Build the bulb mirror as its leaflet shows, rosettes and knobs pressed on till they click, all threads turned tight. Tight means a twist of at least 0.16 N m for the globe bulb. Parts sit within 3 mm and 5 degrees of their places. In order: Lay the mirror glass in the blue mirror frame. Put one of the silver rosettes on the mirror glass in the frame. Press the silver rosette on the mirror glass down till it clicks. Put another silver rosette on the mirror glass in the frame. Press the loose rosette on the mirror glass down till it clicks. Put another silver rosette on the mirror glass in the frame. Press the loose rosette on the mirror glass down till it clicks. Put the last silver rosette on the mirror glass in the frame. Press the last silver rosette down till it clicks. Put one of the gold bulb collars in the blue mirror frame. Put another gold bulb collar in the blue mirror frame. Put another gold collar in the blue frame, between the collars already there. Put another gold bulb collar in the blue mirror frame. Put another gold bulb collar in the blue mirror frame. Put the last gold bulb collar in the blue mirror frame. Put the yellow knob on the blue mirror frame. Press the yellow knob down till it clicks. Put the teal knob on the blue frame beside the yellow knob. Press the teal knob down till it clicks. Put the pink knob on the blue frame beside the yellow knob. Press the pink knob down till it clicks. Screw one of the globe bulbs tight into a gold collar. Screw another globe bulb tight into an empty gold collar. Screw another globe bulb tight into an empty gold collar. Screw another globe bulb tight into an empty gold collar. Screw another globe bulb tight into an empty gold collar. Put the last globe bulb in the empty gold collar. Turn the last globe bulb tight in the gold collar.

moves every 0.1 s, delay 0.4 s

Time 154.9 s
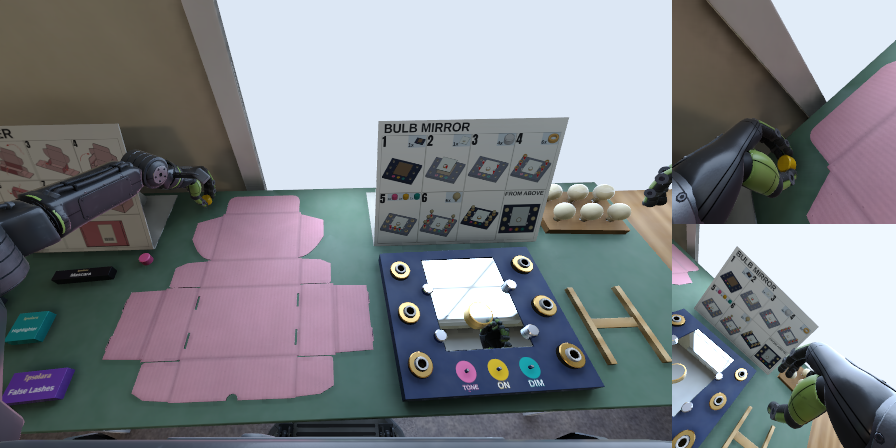C552 R620576316500600500480500598045t515517624i524577625m506577625r490540566l479539559e632545220 L413642383500600500489500401018t515471624i524439625m506436625r490459557l479459552e390569289 E500552

L538488482500502500500
L528490486
L517494491500501499500
L508497495t500493498i499503499m500505498
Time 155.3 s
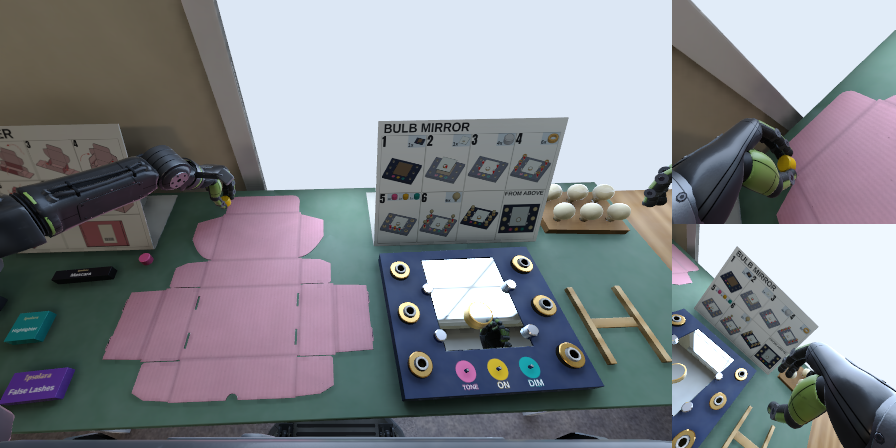C552 R620576316500600500480500598045t515517624i524577625m506577625r490540566l479539559e632545220 L430636375500600500486500401018t515470624i524439625m506436625r490458556l478458551e388566289 E500552

hold
hold
Lt500492498
hold
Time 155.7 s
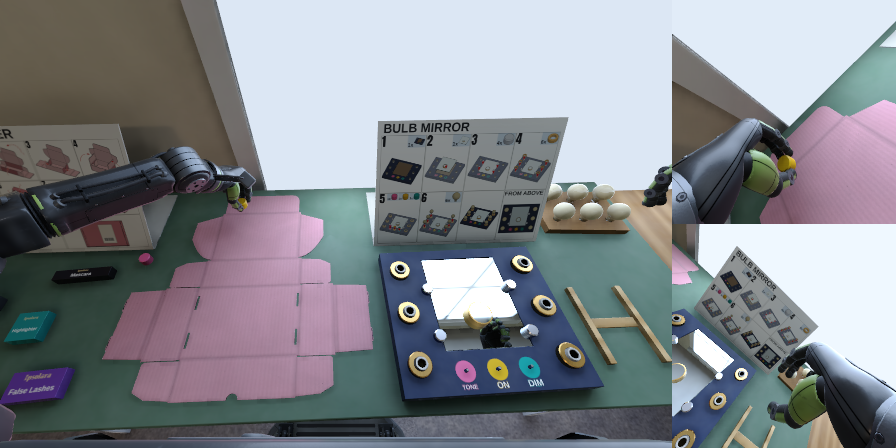C552 R620576316500600500480500598045t515517624i524577625m506577625r490540566l479539559e632545220 L441633370500600501485501401018t515470624i524439625m506436625r490457556l478458551e389566289 E500552

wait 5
B496499495
B486495482
B471489465
B458485450
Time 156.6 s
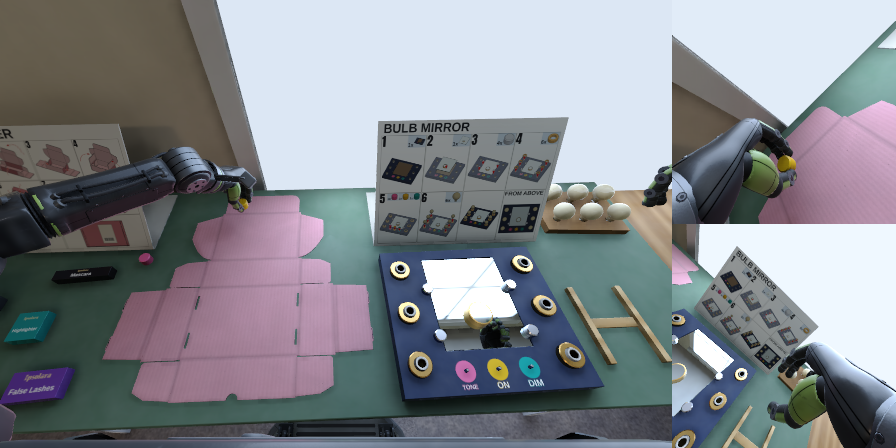C552 R620576316500600500480500598045t515517624i524577625m506577625r490540566l479539559e632545220 L441633370500600500484500401018t515471624i523439625m506436625r490457556l478458551e389566289 E500552

B450483441
B449482440
B455484446
B466488459
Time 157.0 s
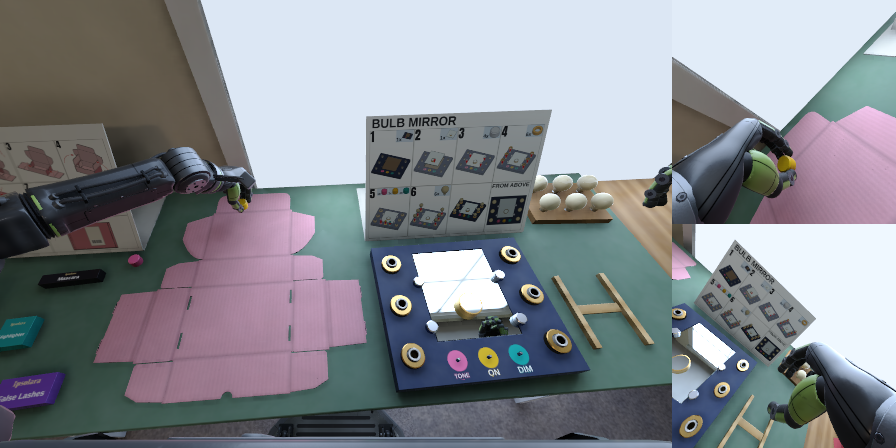C552 R620576315500600499479501598045t515517624i524577625m506577625r490540566l479539559e634545210 L442634368501600500484500401018t515471624i523439625m506436625r490457556l478458551e392566285 E500552

B481494476
hold
hold
hold
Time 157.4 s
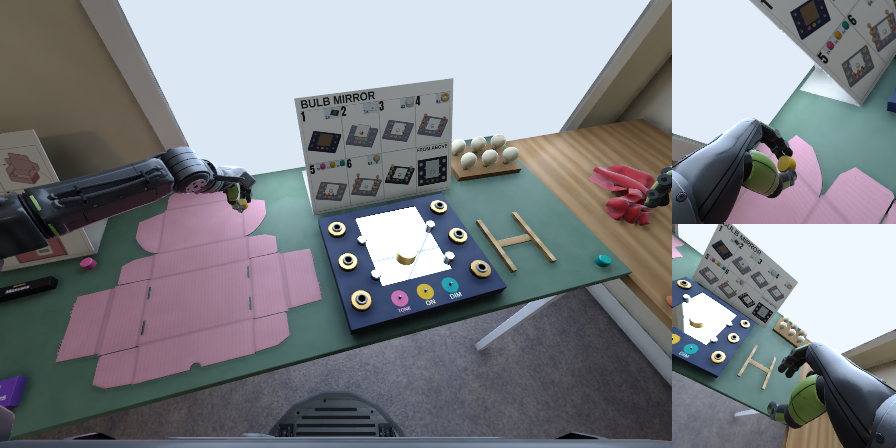C551 R620576316499600501480499598045t515517624i524577625m506577625r490540566l479539559e631545222 L441632370500600501484501401018t515471624i523439625m506436625r490457556l478458551e387566291 E500552

hold
hold
hold
hold
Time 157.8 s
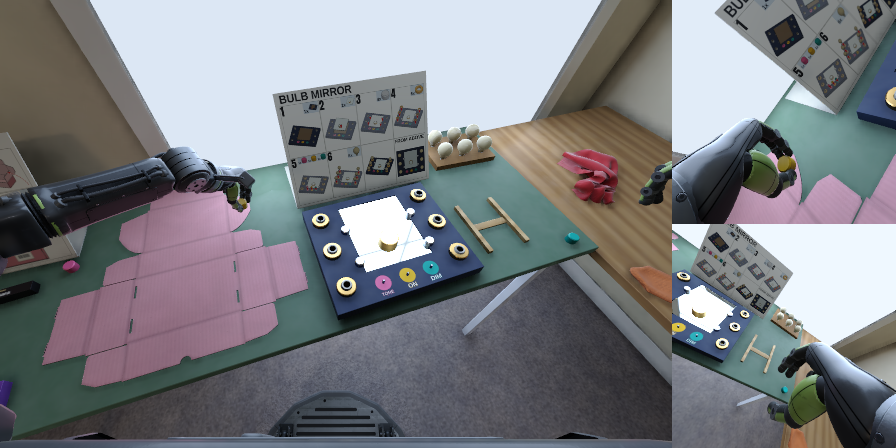C552 R619576317500600500479500598045t515517624i524577625m506577625r490540566l479539559e632545222 L441633371500600500485500401018t515471624i523439625m506436625r490457556l478458551e389566290 E500552

hold
hold
hold
L506498496
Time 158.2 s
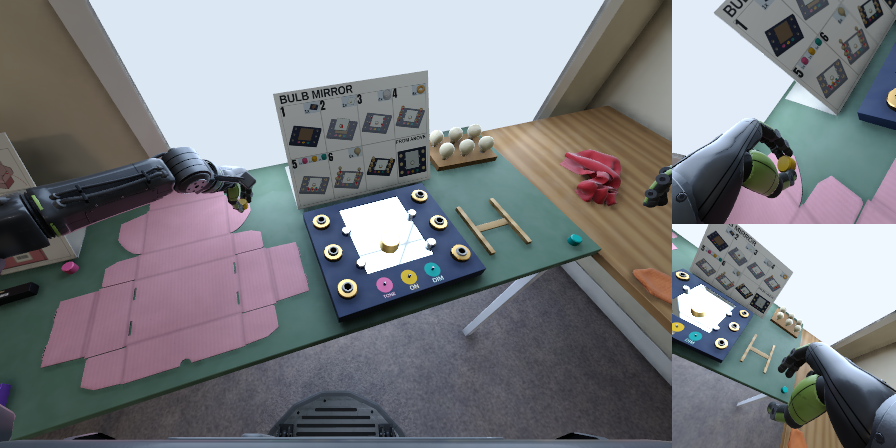C552 R620576316500600500480500598045t515517624i524577625m506577625r490540566l479539559e632545220 L441633370500600501484501401018t515471624i523439625m506436625r490457556l478458551e388566289 E500552

L516497491500501500500
L530497485500502500500
L542498480500502500500
L550497476500502500500
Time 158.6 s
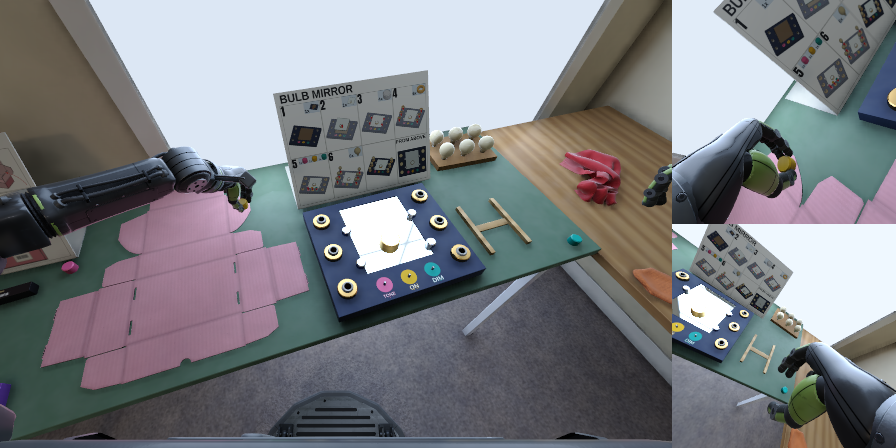C552 R620576316500600500480500598045t515517624i524577625m506577625r490540566l479539559e632545220 L441633370500600500484500401018t515471624i523439625m506436625r490457556l478458551e389566289 E500552

L553496474500502500500e520504516
L555496474500503500500t501491498m500506498
L555496474500503500500t501489497i500504499m500507497
L554497474500503500500t501491498i500503499m500506498
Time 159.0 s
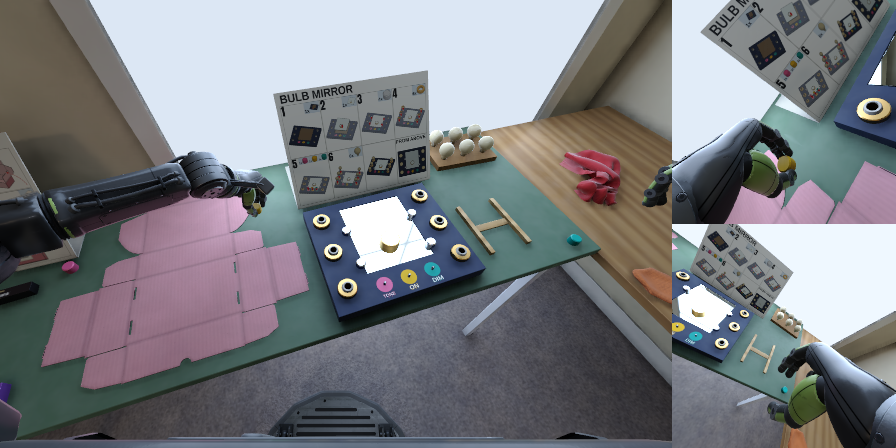C552 R620576316500600500480500598045t515517624i524577625m506577625r490540566l479539559e632545220 L454632364500600500482500402018t515471624i523439625m506436625r490457556l478458551e392568292 E500552

L554496474500503500500t501492498i500502499m500505498e536506519
L554497473499503500500t501491498i499503499m500506498e540506518
L554497474e543507516
L554496474500502500500t500492498i499502499m499505498e546506514
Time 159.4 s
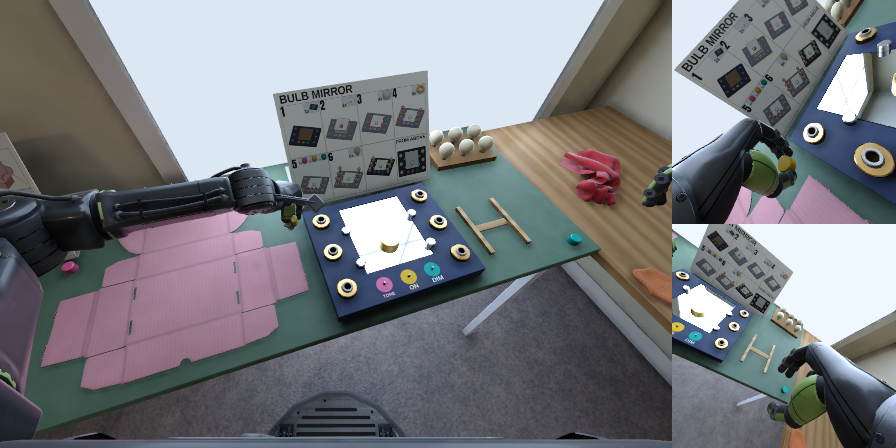C552 R620576316500600500480500598045t515517624i524577625m506577625r490540566l479539559e632545220 L477631354500600500479500402018t515471624i523439625m506436625r490457556l478458551e402571299 E500552

L554496473500503500500e549506511
L554496473500503500500e551505508
L553496474500503499500i500503500m500505498e552505504
L549497476500503499500e549504501
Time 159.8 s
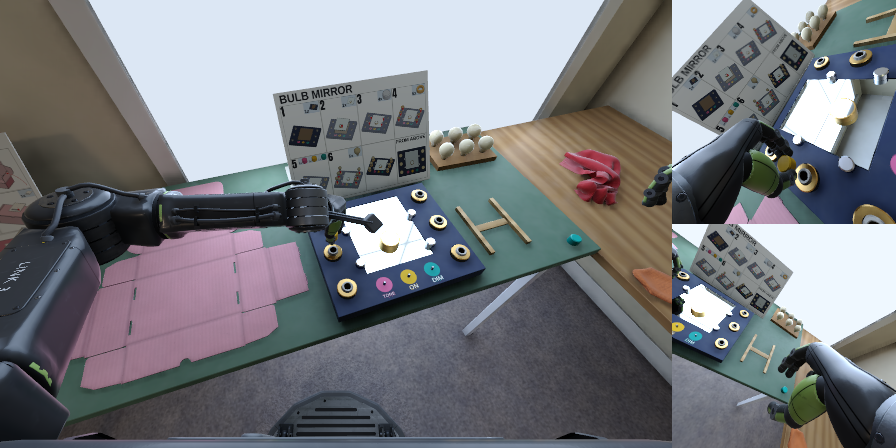C552 R620576316500600500480500598045t515517624i524577625m506577625r490540566l479539559e632545220 L501630343500600500475500403018t515471624i523439625m507436625r490457556l478458551e419574307 E500552

L543499478500502500500e544506497
L530508483e533517491
L518516489500501500500e520522489
L507516495
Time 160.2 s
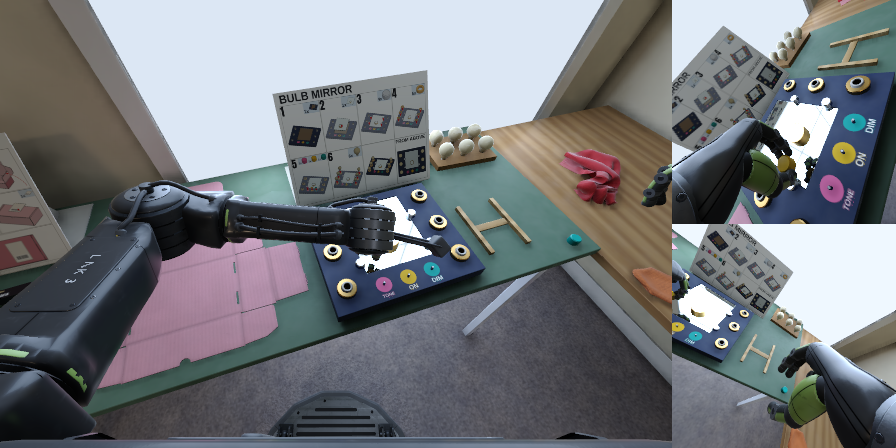C552 R619576316500600500480500598045t515517624i524577625m506577625r490540566l479539559e632545220 L525628332500600500471500404019t515471624i523439625m506437625r490457556l478458551e440576310 E500552

L502509498
hold
L499500500
hold
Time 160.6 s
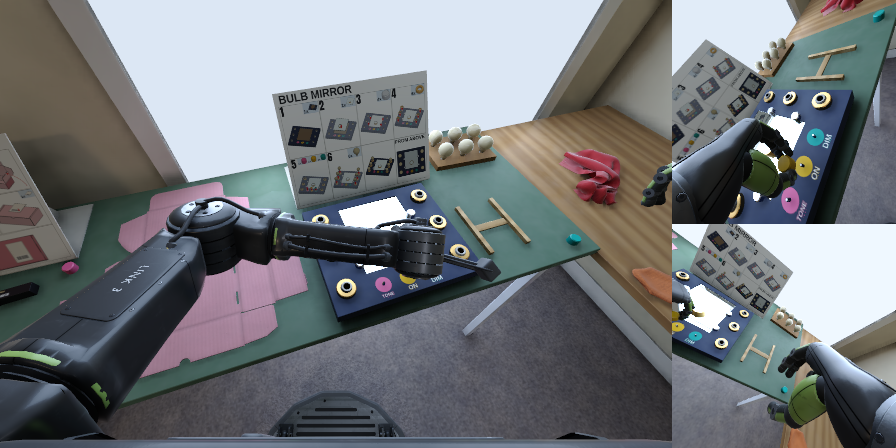C552 R619576316500600500480500598045t515517624i524577625m506577625r490540566l479539559e631545220 L539632325499600500469500405018t515471624i523439625m506437625r490457556l478458551e454582308 E500552

hold
hold
L500501499500500496500
L501504500500500494500
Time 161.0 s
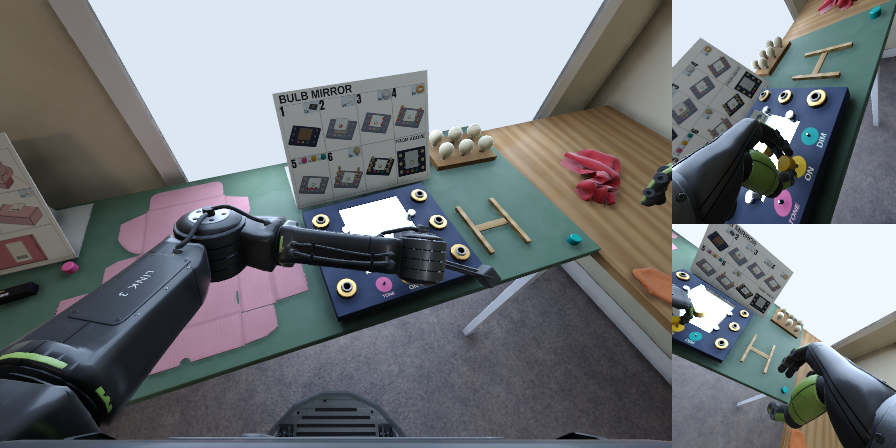C552 R619576316500600500479500598045t515517624i524577625m506577625r490540566l479539559e632545220 L540635325500600500468500405018t515471624i523439625m506437625r490457556l478458551e455584307 E500552

L500508500500500496500
L499510500e500512494
L499509499e501513493
L499507499e501511494
Le501506496
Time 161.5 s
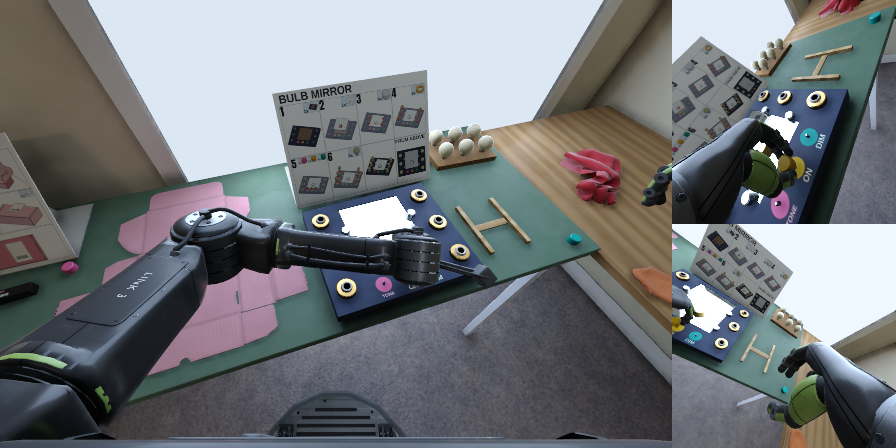C552 R619576316500600500480500598045t515517624i524577625m506577625r490540566l479539559e632545220 L540636325504600500468501405018t515471624i523439625m506437625r490457556l478458551e453585306 E500552

hold
L499500499
hold
hold
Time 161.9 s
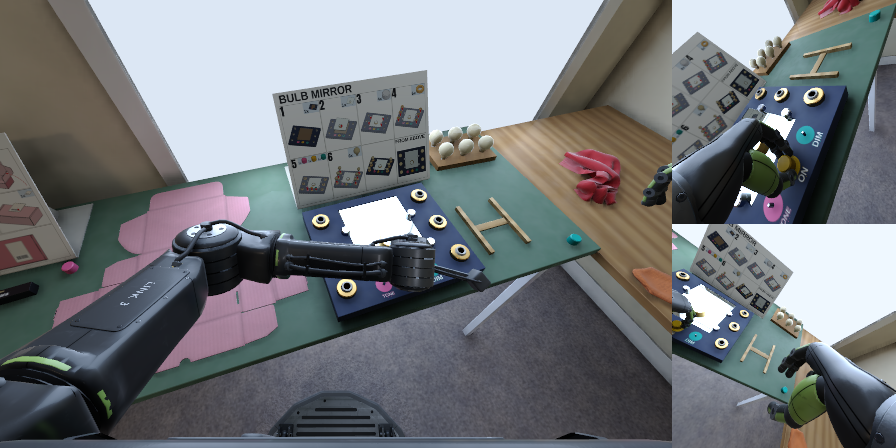C552 R619576316500600500480500598045t515517624i524577625m506577625r490540566l479539559e632545220 L541640325505600500468501405018t515471624i523439625m506437625r490457556l478458551e453590304 E500552

Lt500494499m500504499
L499500499t500498500i500501500m500501500
Lt500501500i500499500m500499500
L499499499t500503500i500497500m500497500
L499494499500500503500t500505500i500494500m500495500
L500487500500500505500t500507500i500490500m500493500r500500503l501502502
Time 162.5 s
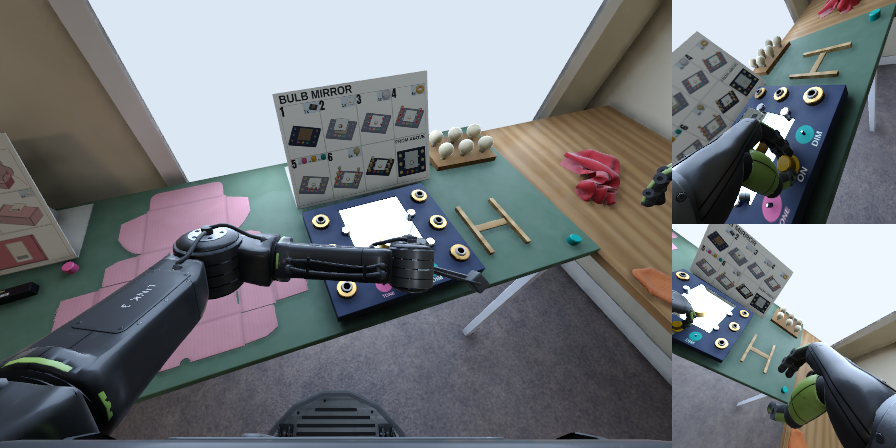C552 R619576316500600500480500598045t515517624i524577625m506577625r490540566l479539559e632545220 L541640325505600500469501405019t515471624i523439625m506437625r490457556l478458551e453591304 E500552

L501485502501500504500t500504500i500492500r500501504l501503503
L501487507r500502507l501502506
L501492514500500500500r500501504l500501505
L501497519r500499503
